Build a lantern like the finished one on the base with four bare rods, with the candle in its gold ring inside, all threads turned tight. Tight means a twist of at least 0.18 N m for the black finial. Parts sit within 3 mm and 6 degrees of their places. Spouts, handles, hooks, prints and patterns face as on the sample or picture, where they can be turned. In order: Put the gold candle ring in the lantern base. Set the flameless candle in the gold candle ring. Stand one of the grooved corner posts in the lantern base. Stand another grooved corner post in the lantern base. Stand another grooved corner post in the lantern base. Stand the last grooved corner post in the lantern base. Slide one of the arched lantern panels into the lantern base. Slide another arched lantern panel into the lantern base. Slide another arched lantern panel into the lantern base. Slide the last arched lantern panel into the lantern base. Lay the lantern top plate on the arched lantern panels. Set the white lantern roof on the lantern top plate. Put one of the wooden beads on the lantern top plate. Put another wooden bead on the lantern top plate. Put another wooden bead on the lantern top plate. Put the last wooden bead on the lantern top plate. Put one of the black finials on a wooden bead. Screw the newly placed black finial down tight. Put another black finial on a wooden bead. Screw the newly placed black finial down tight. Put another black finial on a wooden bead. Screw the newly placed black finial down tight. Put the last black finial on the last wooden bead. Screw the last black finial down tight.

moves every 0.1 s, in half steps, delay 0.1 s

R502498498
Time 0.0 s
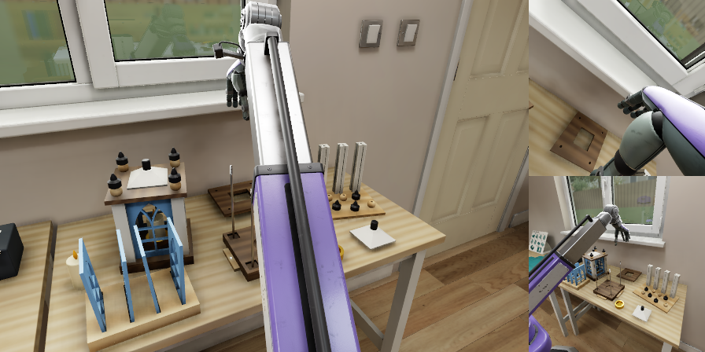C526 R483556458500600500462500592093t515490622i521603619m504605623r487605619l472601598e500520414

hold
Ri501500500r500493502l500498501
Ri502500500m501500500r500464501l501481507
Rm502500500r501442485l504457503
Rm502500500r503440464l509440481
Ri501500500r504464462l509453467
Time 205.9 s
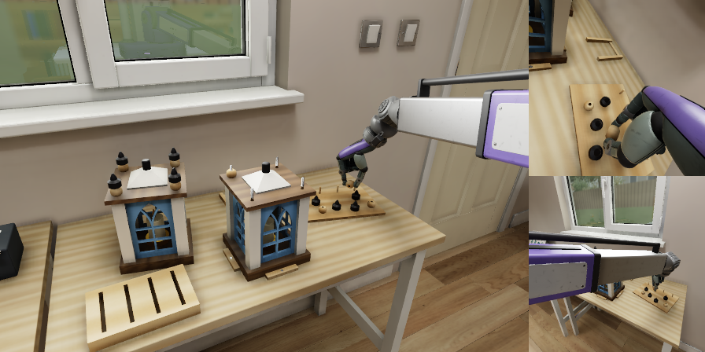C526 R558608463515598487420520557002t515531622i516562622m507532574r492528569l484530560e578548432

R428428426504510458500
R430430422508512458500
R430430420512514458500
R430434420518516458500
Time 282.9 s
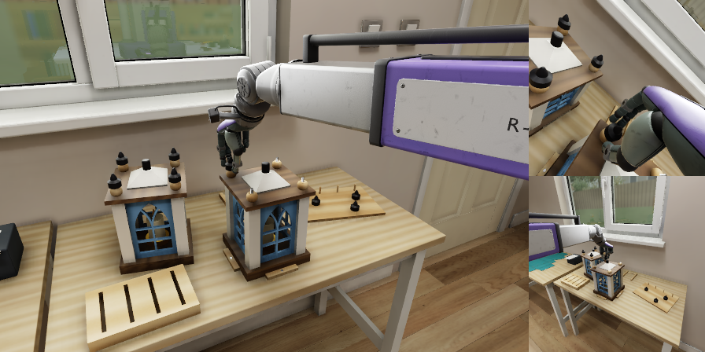C526 R481581428502600500435501576030t515525622i524570623m507570622r491532579l482532570e517528390

R502496498508380498500
R502498498506380500500
R502498500504380502500
R502496500502380502500
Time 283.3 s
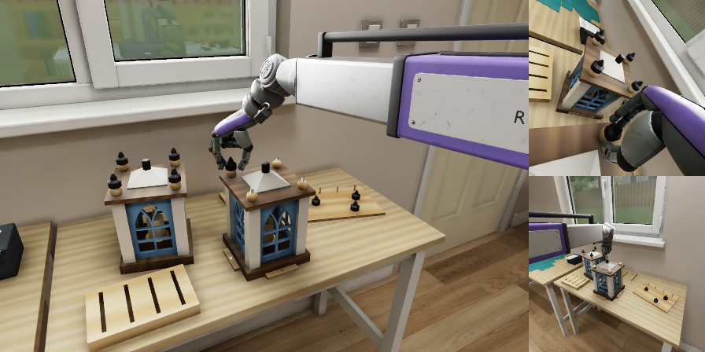C526 R481581428501600508400501505030t515525622i524570623m507570622r491532579l482532570e521528407

R502496500500380502500
R504496500498380502500
R504496502496380500500
R504496502496404498500
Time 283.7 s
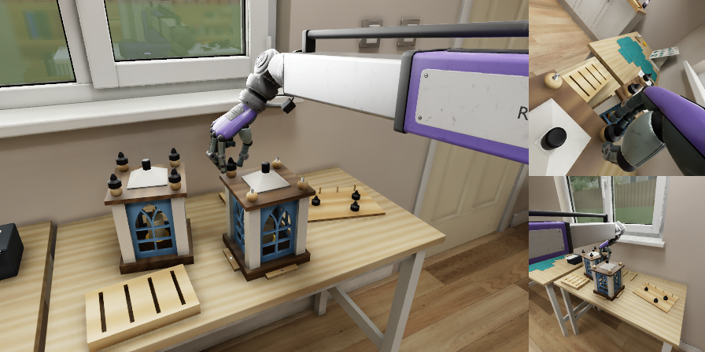C526 R481581428494600507427501431030t515525622i524570623m507570622r491532579l482532570e512528426

R502496500496446498500
hold
R502496498
hold
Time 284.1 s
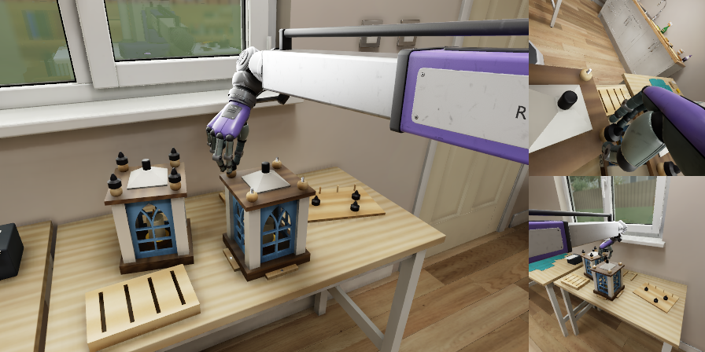C526 R481580428493600504454500411030t515525622i524570623m507570622r491532579l482532570e506528431

hold
hold
Rt500503500i500496500m500498501
Rt500505500i500494500m500496501
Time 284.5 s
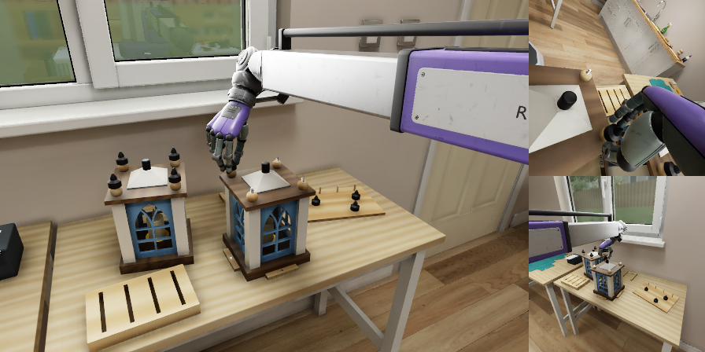C526 R481580428493600503454500411030t515525622i524570623m507570622r491532579l482532570e506528431

R502498500500502502500i500494500m500496500
Rt500504500i500493499m500494500
R502498500500504500500t500504500i500496499m500494500
R502498498500510500500t500503499m500498499
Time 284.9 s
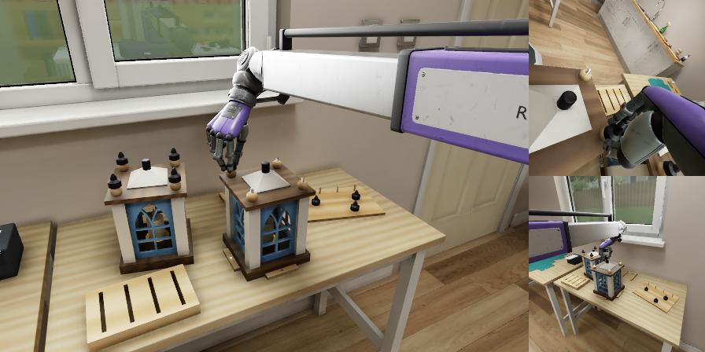C526 R481580428493600503453500412020t515529622i524564623m507565624r491532579l482532570e507528431

R502498498500522500500t501514495i498492498m499494496r500499496l501500498
R504498498500538502500t503523490i498487497m499489494l501499496
R502498498502564502500t503518493i498490498m499491496r500499496
R502498498502588500500m500492497r500499496l501499496
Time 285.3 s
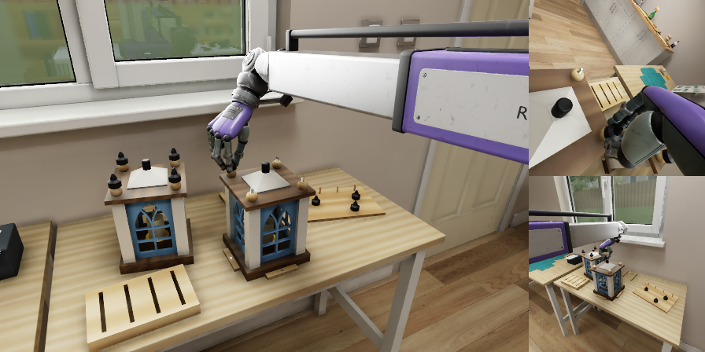C526 R481581428494600505432500427017t515532621i524563623m506563622r491531575l483531566e512528426

R502498496500606500500t503519493i497488497m500491497r500499496l501500496
R502498498498614500500t503523490i498487496m500490496r500499496l501500496
R502498498498620500500t504525489i498486496m500489496r500499496l501500496
R500498500496622500500r500499496l501500496
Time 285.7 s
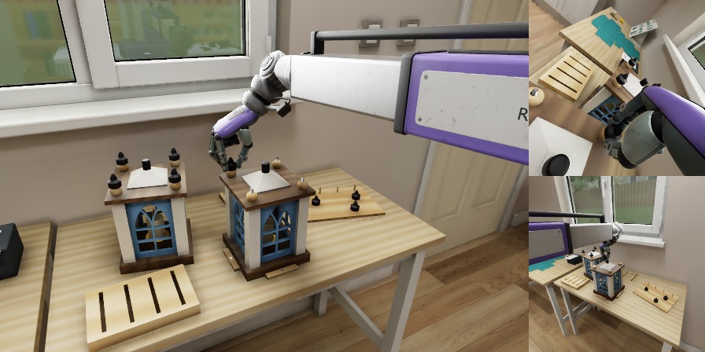C526 R481581428500600506400500494016t513532621i525562623m506563622r492529571l483531561e521528408

R502498500496620502500r500499496l500500497
R502498500494620504500t506524489m499488495r500499496l500500497
R502498500494620506500t507524489i496486496r500500496
R502498500496620506500
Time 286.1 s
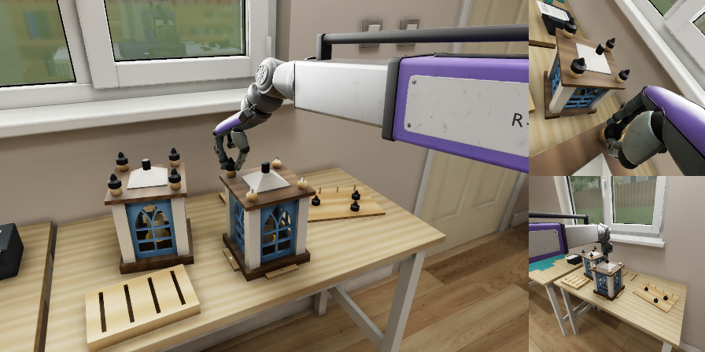C526 R481581428501600501421501562016t512532621i525562623m506563622r492528567l483531557e519528394

R502498500498620506500r500500497
R502498500498614506500
R504498500500576504500t510524490r500500497
R504498500502534502500
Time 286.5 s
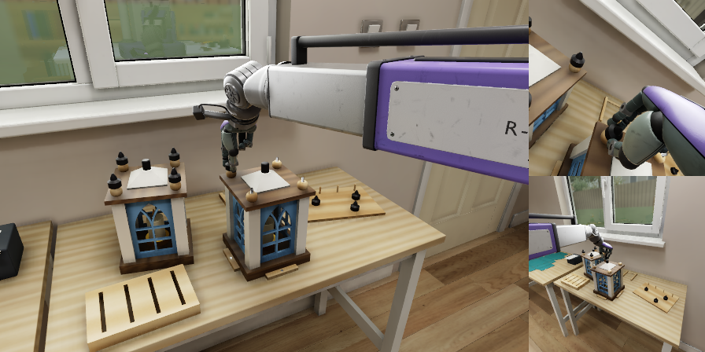C526 R480581428495600499490500600016t509532621i524562623m506564622r492528565l483531556e506528382

Rt513524490
hold
Rt514525489i497485495
hold
hold
